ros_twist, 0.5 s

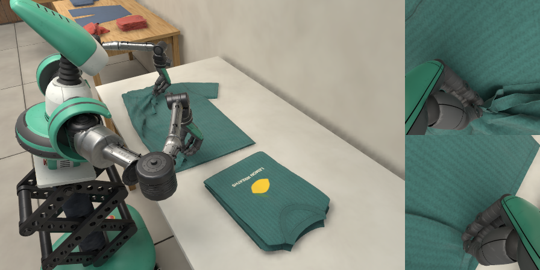R 398 -202 48, -43 0 -90, 90 -1 -43, 0, tips 14 43 124, 22 52 126, 4 50 125, -13 51 122, -28 52 109. L 462 266 45, -69 0 -73, -73 0 69, 0, tips 14 -40 125, 21 -51 126, 4 -51 126, -13 -47 122, -28 -49 109. Base. Camera 61 -1044 793, 35 72 -60, 88 -47 -4

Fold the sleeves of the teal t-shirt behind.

right_twist: {linear: {x: 0.018, y: -0.002, z: 0.002}, angular: {x: 0.00, y: 0.00, z: 0.00}}
right_gripper: {position: 0.000}
right_thumb: {thumb_x: 0.000, thumb_y: 0.000, thumb_z: 0.000}
right_index: {index_x: 0.000, index_y: 0.000, index_z: 0.000}
right_middle: {middle_x: 0.000, middle_y: 0.000, middle_z: 0.000}
right_ring: {ring_x: 0.000, ring_y: 0.000, ring_z: 0.000}
right_little: {little_x: 0.000, little_y: 0.000, little_z: 0.000}
left_twist: {linear: {x: 0.019, y: 0.000, z: 0.000}, angular: {x: 0.00, y: 0.00, z: 0.00}}
left_gripper: {position: 0.000}
left_thumb: {thumb_x: 0.000, thumb_y: 0.000, thumb_z: 0.000}
left_index: {index_x: 0.000, index_y: 0.000, index_z: 0.000}
left_middle: {middle_x: 0.000, middle_y: 0.000, middle_z: 0.000}
left_ring: {ring_x: 0.000, ring_y: 0.000, ring_z: 0.000}
left_little: {little_x: 0.000, little_y: 0.000, little_z: 0.000}
cmd_vel: {linear: {x: -0.014, y: 0.000}, angular: {z: 0.000}}
